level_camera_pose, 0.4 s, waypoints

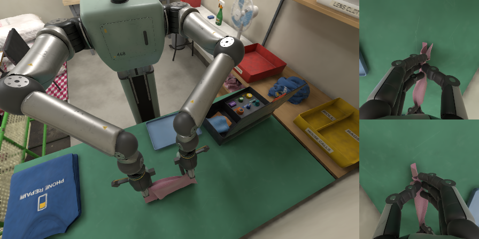R -138 706 168, 4 99 -9, -36 10 93, 0, tips 0 -5 144, 23 7 144, 0 11 150, -23 7 144. L 36 706 244, 4 100 -8, 35 -9 -93, 0, tips 0 15 142, 23 7 143, 0 -2 147, -23 7 143. Base. Camera 820, 0 81 59, 100 0 0
R465676292504599491464510593000t500500500i500500500m500500500r500500500 L509677311504600492535491407000t500500500i500500500m500500500r500500500 B500500500

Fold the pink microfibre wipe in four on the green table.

R462681299506599486465515592000t500512494i500501500m500482493 L506681319506599487535486408000t500493498i500499500m500509496
